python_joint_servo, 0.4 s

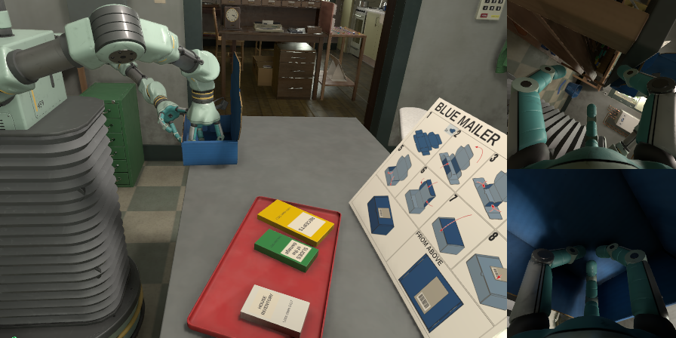R joints 113 9 -126 83 -82 75 -70, 537 -38 854, 1 1 -100, 32 -95 -1, 18, tips 0 -18 143, 14 8 143, -14 8 143. L joints 53 80 -87 115 -12 19 -66, 435 255 793, 50 -78 -37, 77 21 60, 85, tips 0 51 146, 44 -25 147, -44 -25 147. Torso joints 247. Base. Camera 583 -1014 1308, 9 88 -47, 100 -8 4
right.servo_j([1.972, 0.164, -2.191, 1.454, -1.428, 1.304, -1.218])
right.gripper.move(0.018)
right.move_thumb(0.000, -0.018, 0.143)
right.move_index(0.014, 0.008, 0.143)
right.move_middle(-0.014, 0.008, 0.143)
left.servo_j([0.921, 1.405, -1.514, 2.014, -0.217, 0.336, -1.158])
left.gripper.move(0.085)
left.move_thumb(0.000, 0.051, 0.146)
left.move_index(0.044, -0.025, 0.147)
left.move_middle(-0.044, -0.025, 0.147)
torso.move(0.247)
base.move(0.000, 0.000, 0.000)

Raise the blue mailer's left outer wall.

right.servo_j([1.953, 0.158, -2.204, 1.454, -1.437, 1.294, -1.210])
right.gripper.move(0.033)
right.move_thumb(0.000, -0.025, 0.146)
right.move_index(0.021, 0.012, 0.146)
right.move_middle(-0.021, 0.012, 0.146)
left.servo_j([1.093, 1.381, -1.606, 2.084, -0.316, 0.293, -1.022])
left.gripper.move(0.081)
left.move_thumb(0.000, 0.048, 0.146)
left.move_index(0.041, -0.023, 0.147)
left.move_middle(-0.041, -0.023, 0.147)
